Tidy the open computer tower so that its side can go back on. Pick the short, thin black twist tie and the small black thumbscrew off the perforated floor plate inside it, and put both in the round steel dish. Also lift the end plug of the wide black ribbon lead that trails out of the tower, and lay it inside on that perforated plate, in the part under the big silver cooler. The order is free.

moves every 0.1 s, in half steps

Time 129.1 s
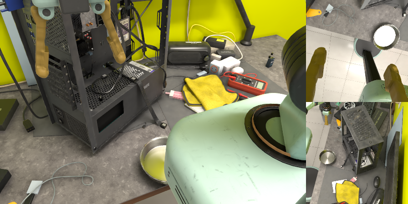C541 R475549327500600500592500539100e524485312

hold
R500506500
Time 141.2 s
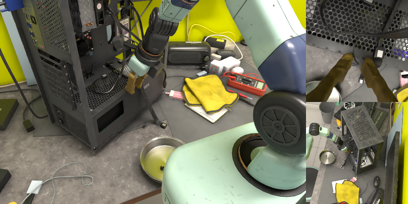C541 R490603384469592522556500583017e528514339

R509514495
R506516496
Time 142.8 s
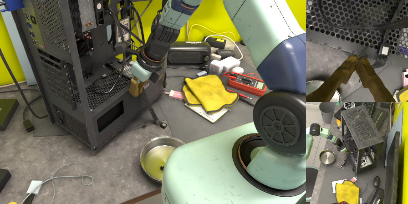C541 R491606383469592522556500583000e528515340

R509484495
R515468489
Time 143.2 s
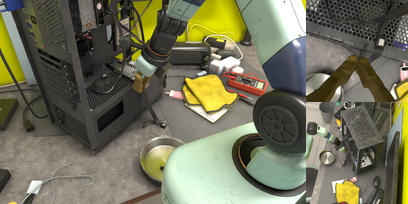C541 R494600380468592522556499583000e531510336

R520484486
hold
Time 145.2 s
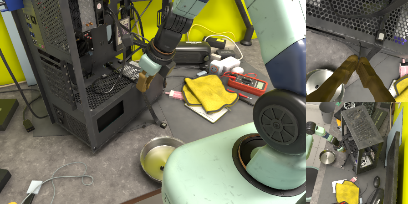C541 R496598379469592522556500583000e533508335

hold
hold
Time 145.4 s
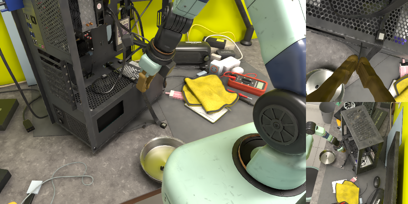C541 R496598379469592522556500583000e533508335

hold
hold
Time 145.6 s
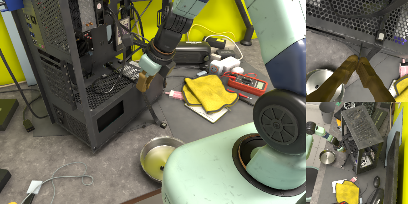C541 R496598379469592522556500583000e533508335

hold
hold
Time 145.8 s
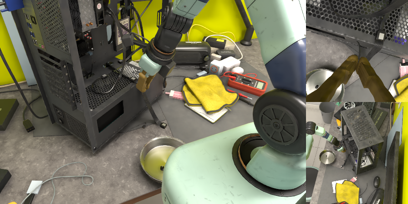C541 R496598379469592522556500583000e533508335

hold
hold
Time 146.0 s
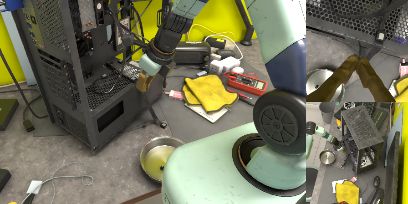C541 R496598379469592522556500583000e533508335

hold
hold
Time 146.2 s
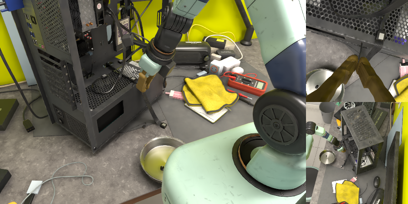C541 R496598379469592522556500583000e533508335

hold
hold
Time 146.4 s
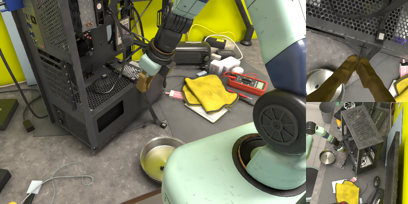C541 R496598379469592522556500583000e533508335

hold
hold
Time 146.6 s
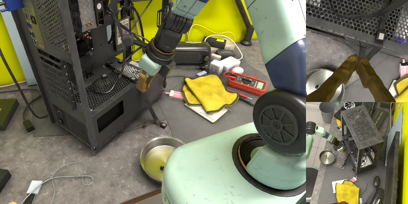C541 R496598379469592522556500583000e533508335

hold
hold
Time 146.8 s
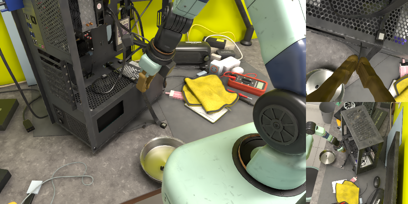C541 R496598379469592522556500583000e533508335

hold
hold
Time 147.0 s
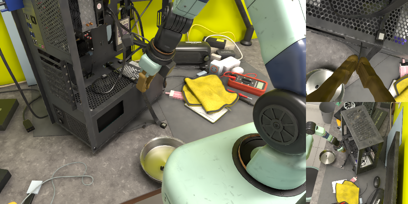C541 R496598379469592522556500583000e533508335

hold
hold
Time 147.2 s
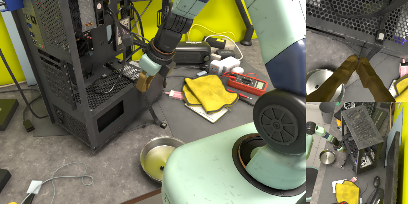C541 R496598379469592522556500583000e533508335

hold
hold
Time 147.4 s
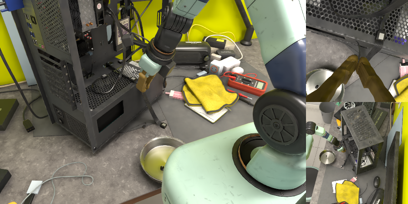C541 R496598379469592522556500583000e533508335

hold
hold
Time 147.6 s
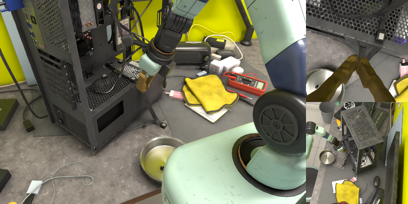C541 R496598379469592522556500583000e533508335

hold
hold
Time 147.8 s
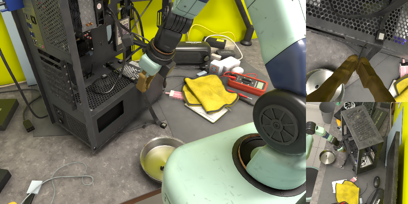C541 R496598379469592522556500583000e533508335

hold
hold
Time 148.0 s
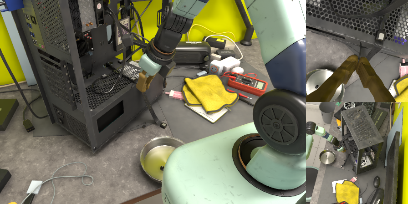C541 R496598379469592522556500583000e533508335

hold
hold
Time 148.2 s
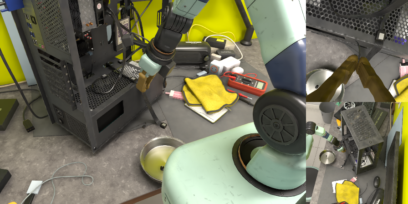C541 R496598379469592522556500583000e533508335

hold
hold
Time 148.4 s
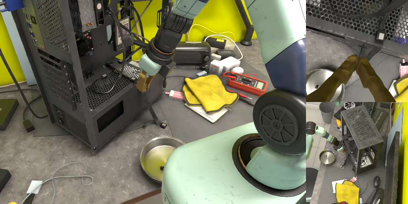C541 R496598379469592522556500583000e533508335

hold
hold
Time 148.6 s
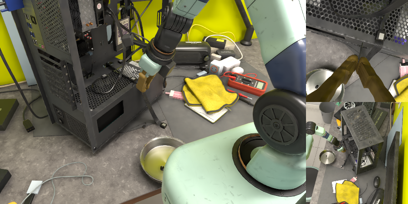C541 R496598379469592522556500583000e533508335

hold
hold
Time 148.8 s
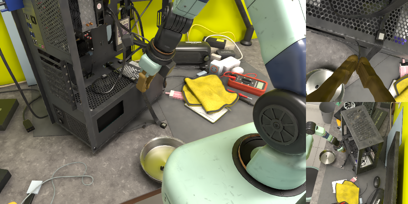C541 R496598379469592522556500583000e533508335

hold
hold
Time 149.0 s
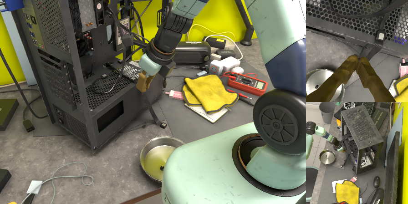C541 R496598379469592522556500583000e533508335

hold
hold
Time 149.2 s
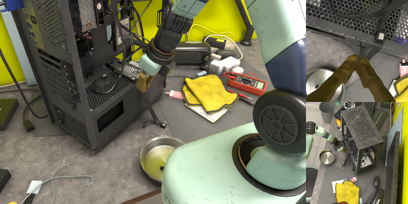C541 R496598379469592522556500583000e533508335

hold
hold
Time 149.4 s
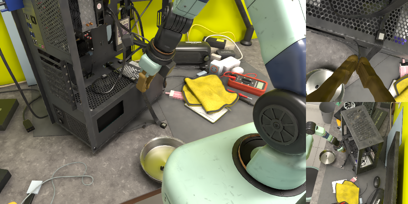C541 R496598379469592522556500583000e533508335

hold
hold
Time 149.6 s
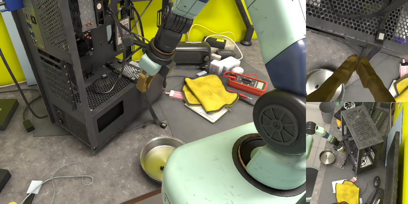C541 R496598379469592522556500583000e533508335

hold
hold
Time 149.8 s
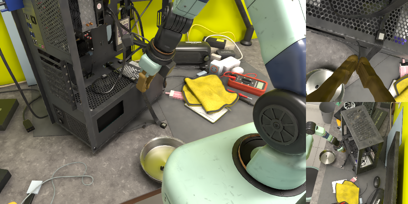C541 R496598379469592522556500583000e533508335

hold
hold
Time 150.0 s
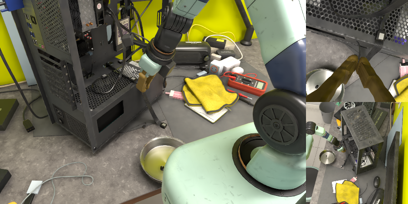C541 R496598379469592522556500583000e533508335

hold
hold
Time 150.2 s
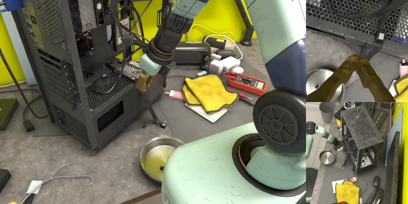C541 R496598379469592522556500583000e533508335

hold
hold
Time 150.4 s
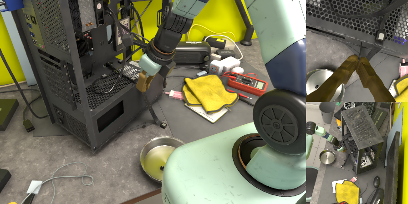C541 R496598379469592522556500583000e533508335

hold
hold
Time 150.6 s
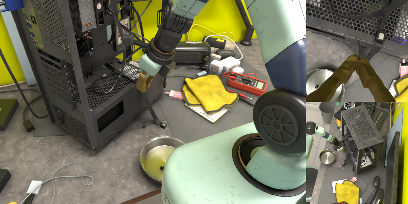C541 R496598379469592522556500583000e533508335

hold
hold
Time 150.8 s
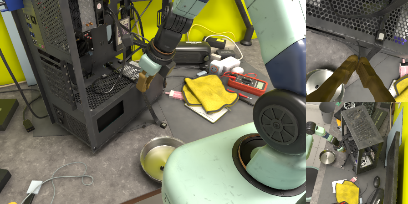C541 R496598379469592522556500583000e533508335

hold
hold
